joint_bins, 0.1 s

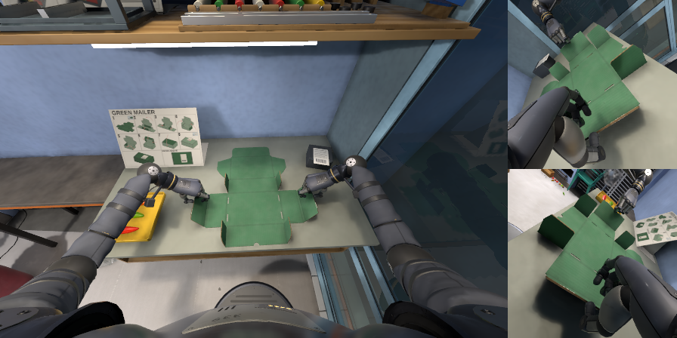R joints 25 29 -16 77 74 -91 -83, 499 -237 70, 0 8 -100, -4 100 8, 18, tips 17 24 105, 17 70 108, 6 44 74, -10 40 66, -21 39 60. L joints 21 37 -22 85 81 -81 -75, 476 233 69, 1 -8 -100, -5 100 -8, 18, tips 17 -24 104, 17 -70 108, 6 -44 74, -10 -40 66, -22 -39 60. Torso joints 797. Base. Head 0 50. Camera 124 0 705, 64 0 -77, 0 -100 0

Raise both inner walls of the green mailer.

128 125 126 133 126 129 134 36 128 128 128 128 128 128 128 128 128 128 128 128 128 128 128 129 125 125 131 124 129 134 37 128 128 128 128 128 128 128 128 128 128 128 128 128 128 128 128 128 128 128 128 128
